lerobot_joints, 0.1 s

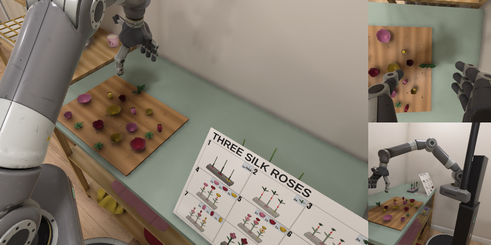R joints -40 45 19 72 -24 66 13, 474 573 175, -3 20 -98, 91 40 5, 122, tips 0 -76 176, 30 70 178, 0 69 178, -30 71 178. Torso joints 766. Camera 268 -271 764, 31 60 -74, 91 -42 3
{"j1.pos": -39.6, "j2.pos": 45.5, "j3.pos": 19.0, "j4.pos": 71.7, "j5.pos": -24.1, "j6.pos": 66.4, "j7.pos": 12.9, "grip.pos": 80, "thumb_x.pos": 0.0, "thumb_y.pos": -76.4, "thumb_z.pos": 176.5, "index_x.pos": 30.3, "index_y.pos": 69.8, "index_z.pos": 178.1, "middle_x.pos": 0.0, "middle_y.pos": 69.3, "middle_z.pos": 178.2, "ring_x.pos": -30.3, "ring_y.pos": 70.5, "ring_z.pos": 178.4, "t1.pos": 766.5}

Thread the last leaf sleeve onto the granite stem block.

{"j1.pos": -39.6, "j2.pos": 45.6, "j3.pos": 19.0, "j4.pos": 72.0, "j5.pos": -24.0, "j6.pos": 65.9, "j7.pos": 13.1, "grip.pos": 69, "thumb_x.pos": 0.0, "thumb_y.pos": -69.4, "thumb_z.pos": 176.5, "index_x.pos": 30.3, "index_y.pos": 57.8, "index_z.pos": 178.1, "middle_x.pos": 0.0, "middle_y.pos": 57.3, "middle_z.pos": 178.2, "ring_x.pos": -30.3, "ring_y.pos": 59.5, "ring_z.pos": 178.4, "t1.pos": 766.5}
